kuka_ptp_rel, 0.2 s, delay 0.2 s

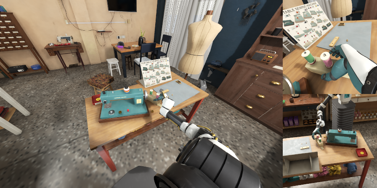R joints -3 46 79 -5 -34 127, 487 -615 76, 76 8 -65, 10 -99 0, 78, tips 15 0 124, 21 93 125, 4 94 125, -13 94 122, -28 95 107. Torso joints 351. Base. Head -39 38. Camera 74 -60 682, 58 -49 -64, -63 -77 2

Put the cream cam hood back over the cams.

PTP_REL {A1 5.29, A2 -4.03, A3 -5.63, A4 -1.57, A5 1.94, A6 -3.88}
GRIP(65.4)
SET_thumb({thumb_x 0.1, thumb_y 1.0, thumb_z 0.0})
SET_index({index_x 0.0, index_y -1.2, index_z 0.0})
SET_ring({ring_x 0.0, ring_y -0.9, ring_z 0.0})
